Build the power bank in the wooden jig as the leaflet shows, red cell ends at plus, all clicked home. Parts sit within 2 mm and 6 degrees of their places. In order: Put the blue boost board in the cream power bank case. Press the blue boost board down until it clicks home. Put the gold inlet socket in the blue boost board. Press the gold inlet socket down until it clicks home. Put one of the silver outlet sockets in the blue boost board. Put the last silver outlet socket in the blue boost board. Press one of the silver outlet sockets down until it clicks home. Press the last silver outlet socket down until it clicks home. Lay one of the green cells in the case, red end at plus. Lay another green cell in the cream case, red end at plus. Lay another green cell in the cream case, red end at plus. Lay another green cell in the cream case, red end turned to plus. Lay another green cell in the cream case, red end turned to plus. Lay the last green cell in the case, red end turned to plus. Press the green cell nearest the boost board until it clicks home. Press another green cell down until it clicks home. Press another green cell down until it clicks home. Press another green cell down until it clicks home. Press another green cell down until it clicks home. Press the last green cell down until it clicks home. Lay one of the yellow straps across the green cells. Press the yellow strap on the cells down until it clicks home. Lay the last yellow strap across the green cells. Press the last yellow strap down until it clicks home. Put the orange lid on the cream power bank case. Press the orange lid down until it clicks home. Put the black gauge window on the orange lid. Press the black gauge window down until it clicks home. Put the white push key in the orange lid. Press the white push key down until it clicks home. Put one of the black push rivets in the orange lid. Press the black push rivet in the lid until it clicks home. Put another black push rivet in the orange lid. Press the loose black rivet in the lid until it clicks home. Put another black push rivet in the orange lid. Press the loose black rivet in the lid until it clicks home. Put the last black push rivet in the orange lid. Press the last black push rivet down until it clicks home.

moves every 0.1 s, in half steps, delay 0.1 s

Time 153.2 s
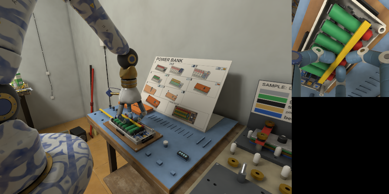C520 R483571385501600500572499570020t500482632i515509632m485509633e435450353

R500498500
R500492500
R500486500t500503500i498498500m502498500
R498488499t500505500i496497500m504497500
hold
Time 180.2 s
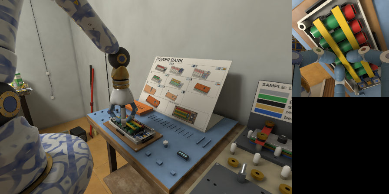C520 R476570379501600500595499468019t500483632i518510633m486507632e426448351

R501496503m505499500
R503500503t500505500i495497500m505498500
Rt500505500i495497500m505497500
R502500501t500505500i495497500m504497500
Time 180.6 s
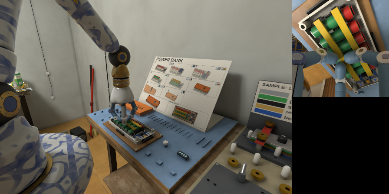C520 R476569379501600500595499468008t500488633i512507633m491505633e426448351

R502500501t500505500i495497500m505497500
R502500501t500505500i495497500
R502500501t500505499i495497499
R502510501t500501499i498499499m502498498
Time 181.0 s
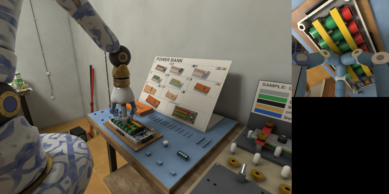C520 R477569379501600500595499468000t500493634i508504634m494504634e426449352

R500520500t500504498i496498497m505496496
R500518500t500506495i492495493m509494493
Rt500516488i480489482m521488481
Rt500523480i472484468m529483467
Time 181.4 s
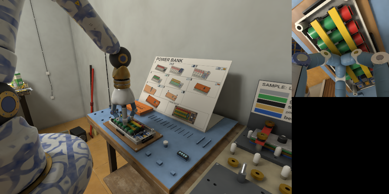C520 R477571379501600500595499467000t500494631i507504632m495504631e427449353

Rt500523479i471484465m530482464
Ri472484466
R499502502t500517485i477486475m524485474
R499490502t500507495i488493491m511492491
R499472513500502500500t500492501i505503500m494502500
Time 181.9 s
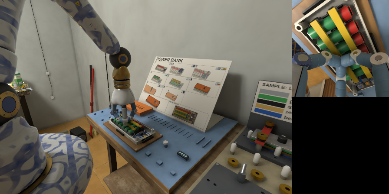C520 R477570380501600500595499467000t500495631i506503632m495504632e427449352

R499458528500506500500t500496501i502501501m497501501
R499468561500514500500t500492501i506504501m492504501
R501488592500522500500t500497501i502502501m497502501
R499498611500526500500t500492500i507504500m493504500
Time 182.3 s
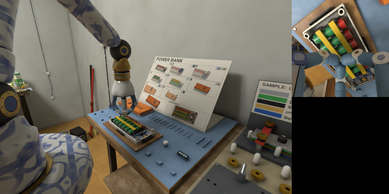C520 R477564389501600500592499460007t500488632i510506632m490506632e423451356

R501500612502528501500t500498500i502501500m498501500
R501500612502528501500t500494500i506503500m494503500
R500502614503528499500t500498500i502501500m498501500e490558566
R500502614503528499500t500493500i506504500m493504500e494562563
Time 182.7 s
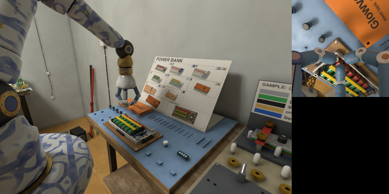C520 R477564413500600499582499442017t500483632i514508633m486508632e421462371

R499500611503526499500t500489500i510506500m490506500e503564558
R502500604503524499500t500485502i514508503m486508503
R501502590502522501500t500485507i516509509m484509509
R500510559502516501500t500485513i516509513m484509514
